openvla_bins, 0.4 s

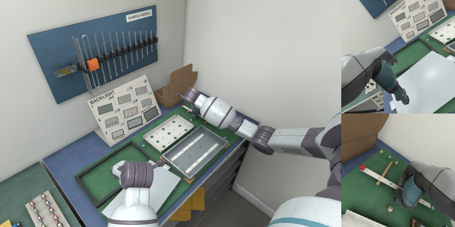R 182 9 1382, -1 76 65, 70 -46 55, 1, tips 24 42 132, 27 72 135, 9 54 89. L -171 289 844, -1 75 66, 71 47 -52, 119, tips 21 14 152, 30 -130 154, 6 -130 154. Base. Camera 1783, 1 -76 -65

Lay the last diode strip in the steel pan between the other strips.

128 117 119 128 128 128 0 128 129 128 128 127 128 128 128 124 128 128 128 128 128 128 255 128 128 128 128 128 128 128 128 128 128 128 128
